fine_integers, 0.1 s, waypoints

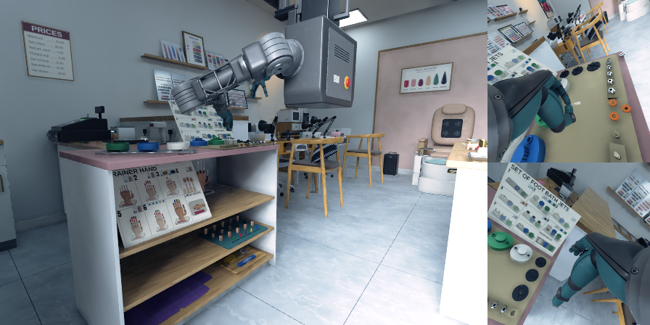R 542 -333 1101, 0 0 -100, 100 0 0, 96, tips 15 -12 123, 21 106 124, 4 106 125, -13 107 122. L 525 -51 883, 2 -18 -98, -50 85 -16, 0, tips 18 -36 106, 19 -53 107, 7 -44 68, -10 -42 61. Base. Camera -437 950 916, 65 -75 -15, -76 -65 0
54180,-33343,110139,-22201,-22222,-5,9600,1492,-1204,12306,2112,10565,12424,394,10633,12532,-1256,10668,12163,52498,-5096,88310,7982,-29947,2747,0,1821,-3625,10582,1934,-5259,10744,660,-4413,6761,-984,-4153,6058,0,0,0

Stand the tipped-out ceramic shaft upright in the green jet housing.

54166,-33343,110126,-22203,-22224,7,9600,1492,-1200,12307,2113,10562,12425,393,10631,12533,-1256,10666,12164,51607,-3491,88659,6436,-32263,3020,0,1820,-3827,10468,1928,-5155,10670,659,-4416,6776,-979,-4136,5983,-60,4,0
